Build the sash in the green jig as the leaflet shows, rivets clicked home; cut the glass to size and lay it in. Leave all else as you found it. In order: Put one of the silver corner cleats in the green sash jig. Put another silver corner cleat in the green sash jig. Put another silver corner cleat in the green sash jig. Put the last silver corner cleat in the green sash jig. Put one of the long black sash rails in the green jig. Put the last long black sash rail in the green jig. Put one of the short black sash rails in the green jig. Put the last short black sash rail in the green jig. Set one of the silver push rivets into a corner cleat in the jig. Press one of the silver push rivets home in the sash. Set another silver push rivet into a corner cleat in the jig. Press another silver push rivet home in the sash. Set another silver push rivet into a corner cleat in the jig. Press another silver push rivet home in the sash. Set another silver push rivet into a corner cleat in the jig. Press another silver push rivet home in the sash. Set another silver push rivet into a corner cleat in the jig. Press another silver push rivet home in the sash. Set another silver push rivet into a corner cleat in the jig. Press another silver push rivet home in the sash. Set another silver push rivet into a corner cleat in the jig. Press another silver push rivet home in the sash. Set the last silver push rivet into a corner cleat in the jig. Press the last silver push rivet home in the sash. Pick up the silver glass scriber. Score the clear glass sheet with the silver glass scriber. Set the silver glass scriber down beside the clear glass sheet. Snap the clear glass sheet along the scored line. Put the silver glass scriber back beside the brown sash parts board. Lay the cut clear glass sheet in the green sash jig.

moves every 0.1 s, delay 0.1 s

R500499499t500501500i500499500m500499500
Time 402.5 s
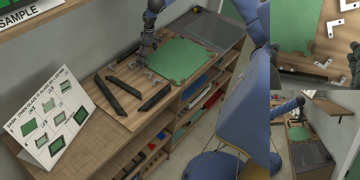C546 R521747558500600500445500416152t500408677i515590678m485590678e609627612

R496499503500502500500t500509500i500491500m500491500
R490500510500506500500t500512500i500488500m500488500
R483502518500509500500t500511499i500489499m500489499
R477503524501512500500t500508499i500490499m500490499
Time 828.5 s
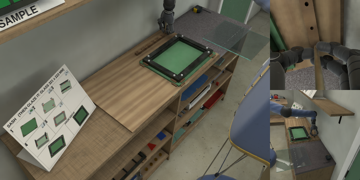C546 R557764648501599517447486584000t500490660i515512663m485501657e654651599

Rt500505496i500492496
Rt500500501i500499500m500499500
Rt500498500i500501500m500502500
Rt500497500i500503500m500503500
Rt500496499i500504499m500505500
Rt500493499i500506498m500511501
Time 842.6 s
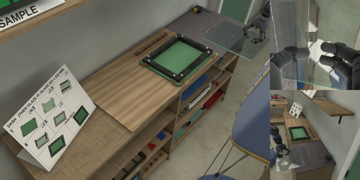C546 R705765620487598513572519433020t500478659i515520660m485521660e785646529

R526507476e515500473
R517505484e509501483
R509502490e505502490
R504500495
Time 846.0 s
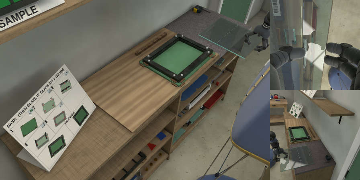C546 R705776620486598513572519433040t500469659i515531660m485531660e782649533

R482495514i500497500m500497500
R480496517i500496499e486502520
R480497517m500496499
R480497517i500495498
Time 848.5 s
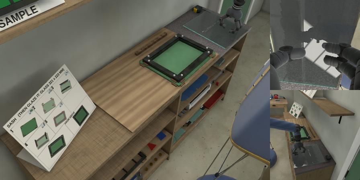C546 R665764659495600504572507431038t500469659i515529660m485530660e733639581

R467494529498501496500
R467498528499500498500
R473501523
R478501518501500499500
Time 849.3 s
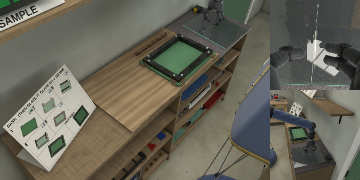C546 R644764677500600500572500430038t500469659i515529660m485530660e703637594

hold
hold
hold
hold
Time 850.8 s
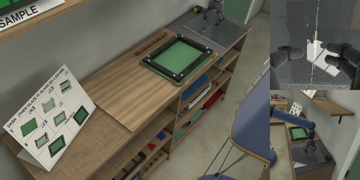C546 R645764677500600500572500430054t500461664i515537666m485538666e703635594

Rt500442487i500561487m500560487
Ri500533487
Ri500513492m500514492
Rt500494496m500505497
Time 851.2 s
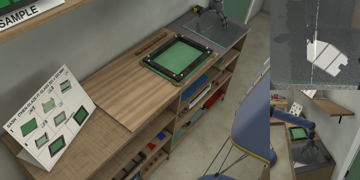C546 R645764677500600500572500430152t500387660i515614663m485614663e703635594

hold
R500504499499500499500t500498499
R500512499498501498500i500502499
R499517499498502498500
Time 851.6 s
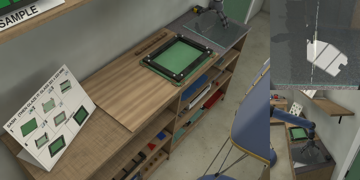C546 R645765677501600500572499430152t500381656i515617661m485618660e702636594

R500517499
R500513498499501499500
R501508497
R501507498500500500500
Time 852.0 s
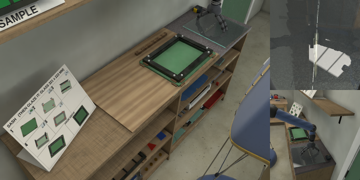C546 R644773677503600497570496429152t500380656i515619660m485618660e696638596

R501508499
R501511499
R501514499t500503503
R501517499
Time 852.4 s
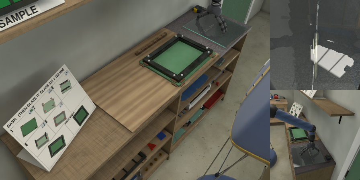C546 R644773677501600498570498428152t500379654i515620659m485619660e695639596

R501519498t500504504
R501520498i500498501
hold
Rt500505505
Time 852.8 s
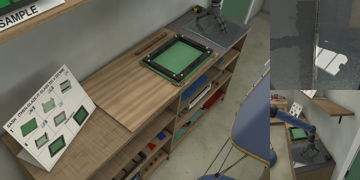C546 R644775677502600498570497428152t500378654i515621658m485620659e694640596

Rt500506505i500496502m500497501
Rt500507506m500497502
R501506499i500496503m500497502
R501495499t500508508
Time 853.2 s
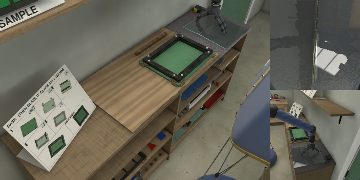C546 R644775677502600497570497428152t500378653i515620659m485620659e694640596

R503481496t500508507i500496502m500497502
R507468491500500499500t500507506i500496502
R513463485501500500500t500501501i500501500m500501500
R518467479501500501500t500496496i500503498m500501499
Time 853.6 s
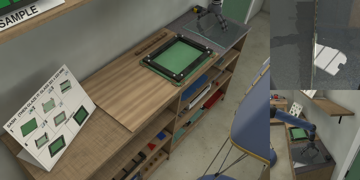C546 R646769677502600498570497429152t500386661i515616662m485617661e701637595

R517476481501500502500m500501499
R512486487i500501499
R505493493
hold
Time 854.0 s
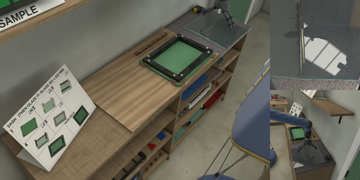C546 R652758669500600500570500429152t500382657i515618660m485618660e717636589

R500499499500500500500t500499500
hold
hold
hold
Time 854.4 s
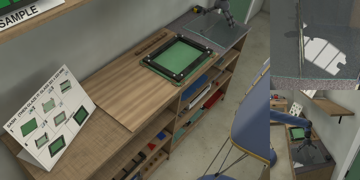C546 R652758670500600500570500429152t500381657i515618660m485618660e717636589

Rt500501500
Rt500505504i500496504m500496504
Rt500513511i500487510m500487510
Rt500521516i500478515m500478515
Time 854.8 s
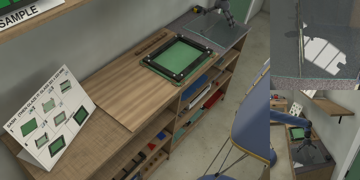C546 R653758669500600500570500429152t500384659i515617662m485616662e717636589

Rt500522515i500477514m500477514
Rt500515510
Ri500491504
hold
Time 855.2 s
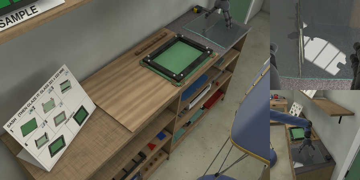C546 R653758669500600500570500429152t500405675i515594676m485594677e717636589

hold
R507500491501500501500t500506500i500495500m500494500
R515503484502500502500t500512499i500488500m500487500
R519504481502500502500t500511499i500488500m500488500
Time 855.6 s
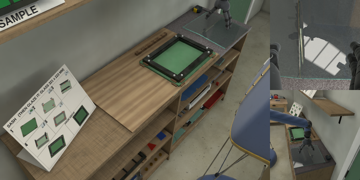C546 R655759667499600501570501429152t500412677i515587678m485587678e723637586

R519504481502500502500t500509500i500489500m500489500
R518505481503501503500t500507500i500489500m500489500
R518505481502501503500t500507500i500489500m500489500e528509483
R519504480502500503500t500506500i500489500m500489500e527510483
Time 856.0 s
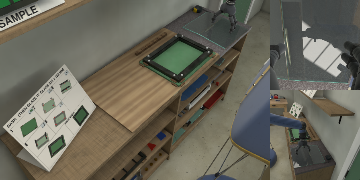C546 R662762659496600505570507428124t500424677i515571678m485571678e737640579

R518504481502500503500t500507500i500488500m500489500e526510483
R518504481502500503500t500507500i500488500m500489500e526508481
R519505480502500503500t500508500i500488500m500489500e526508480
R519505481502500502500t500509500i500488500m500488500e525508479
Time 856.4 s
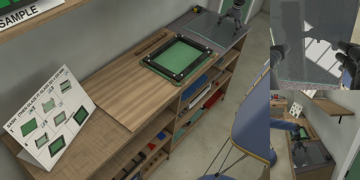C546 R670764651492599508569512429102t500433677i515557678m485558678e750644569

R518505481502500502500t500509500i500488495m500488497e523508480
R518505481502500503500t500509500i500488490m500488492e523505480
R518505481502500503500t500509500i500487483m500487485e523507478
R514503485502500502500t500509500i500489487m500488485e517506483
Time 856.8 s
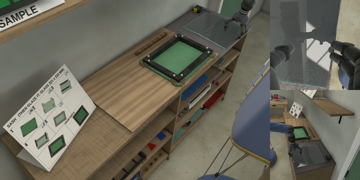C546 R678767644489599512569516429075t500444677i515540671m485542673e761648559

R509501490t500511493i500492492m500490490
R505501494501500501500t500512489i500497498m500497496
Rt500512484i500498499m500497499
Rt500512488
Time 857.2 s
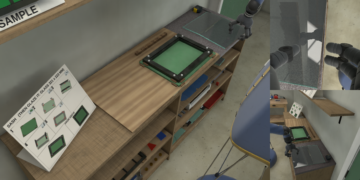C546 R681768640487598514568519430052t500456671i515531660m485531660e765649555

Rt500508496i500498499
Rt500505503i500492498m500493498
Rt500496502i500499500m500499500
Rt500499497m500501500
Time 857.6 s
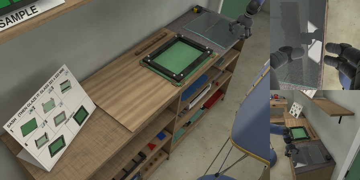C546 R682769640487598514568519430036t500468663i515527659m485527659e765649555

R500498499t500504495i500502501m500501500
Rt500503497i500502501m500502501
hold
hold
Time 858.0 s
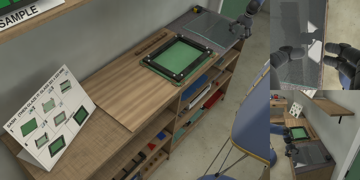C546 R681769640487598514568519430037t500469658i515529660m485529660e765649555

R499504499
R499510499
R499510500
R499507500
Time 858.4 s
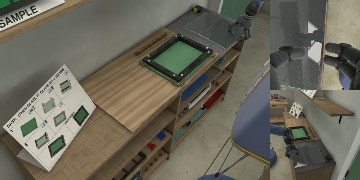C546 R681772641487598514568519430038t500469658i515529660m485529660e764648557

R498503501
R496499502500500500500
R495498503
R495498504
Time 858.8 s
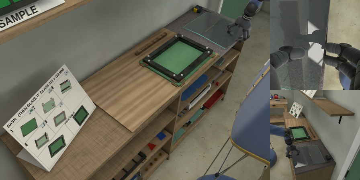C546 R680774642487598513568519430038t500469658i515529660m485530660e762647559

R496498504e493503506
R496498503m500499499e493503506
R497498502i500498499m500498499
hold
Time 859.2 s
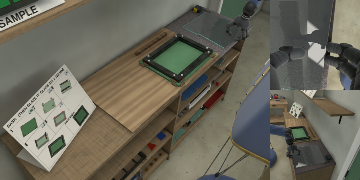C546 R678774643487598513568519430039t500469658i515531661m485531661e760648560

Rm500498499
Ri500498499
R499496499t500499500m500499499
R499486500
R496476503m500499499
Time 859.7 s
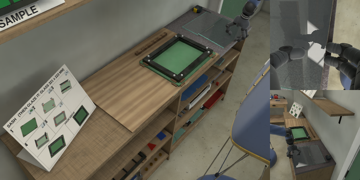C546 R678773644487598514568519430039t500469658i515530660m485530660e760648560

R484475513i500501500
R471478527m500501500e468491530
R466481537498500497500e453488540
R468484539495500495500m500501501
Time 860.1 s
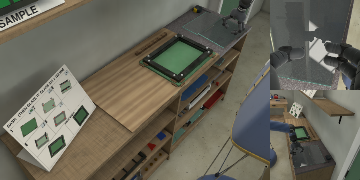C546 R670763653487598513569519430040t500468658i515530660m485530659e755645565

R478488535493500493500
R489493529492500491500
R494495526492500490500
R494496524492500490500
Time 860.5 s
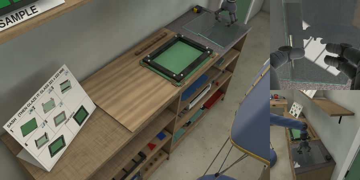C546 R662759669499600500570501428040t500468658i515530660m485531660e723637586

R495497522492500491500
R497498520493500491500
R498498518493500491500
R498497515494500492500
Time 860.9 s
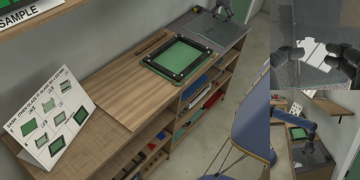C546 R660759679511599487569483429040t500468658i515530660m485531660e694636596

R498498512495500494500
R499497507497500496500
hold
hold
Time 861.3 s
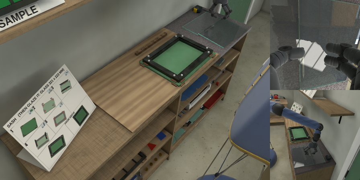C546 R659759684516597482567476430040t500468658i515530660m485531660e677638599

R501499497
R498506499
R495514502
R493520503501501499500
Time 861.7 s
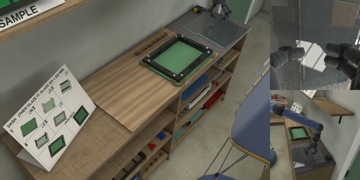C546 R658762684517597482568476430040t500468658i515530660m485531660e672641599

R493521503
R497517501
R499511498
R501507496
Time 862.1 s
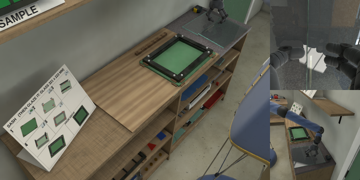C546 R656771687517597483567475430040t500468658i515530660m485531660e665648599

R501504496
R501501496
hold
hold
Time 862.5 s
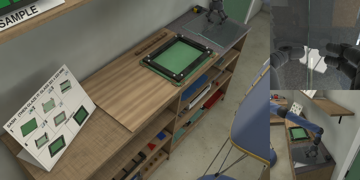C546 R656772686517597483567476430040t500468658i515530660m485531660e665649599

R504499493
R507499490
R509499489t500500501
R507500491
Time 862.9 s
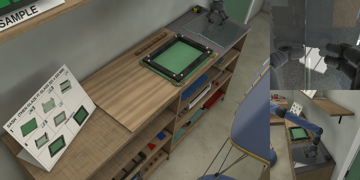C546 R658772685517597484567477429041t500467658i515530660m485531660e671647599

R505501493
R504503494
R504504494
R505504493
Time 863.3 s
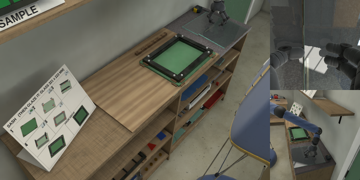C546 R658772684516597484567478429041t500467658i515530660m485531660e674646599

R507503491
R509503490t500502501
R511503489
R511502488
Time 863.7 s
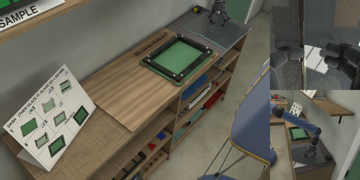C546 R660772682516598485567478429041t500467658i515530660m485531660e679645599

R513502486t500502501
R514502485t500503501
R516502482
R518502481
